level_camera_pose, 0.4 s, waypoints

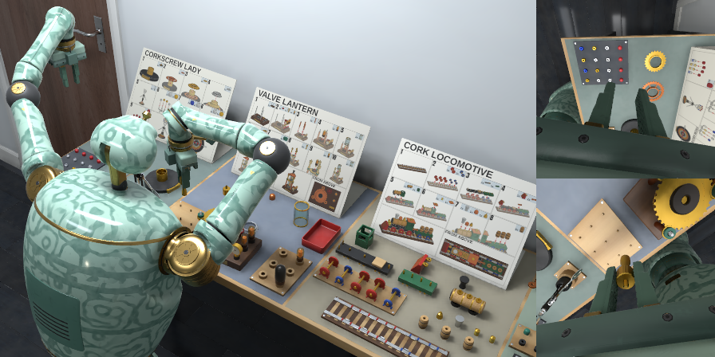R -216 1103 1434, -1 100 1, 48 1 -88, 21. L -621 1015 1844, -1 100 -1, 75 1 66, 28. Base. Camera 1299, 1 60 80, 100 -2 0
R446776608499600501548501412021 L345754711499600499575501566028 B500500500

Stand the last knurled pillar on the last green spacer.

R454772599500600499598500479000
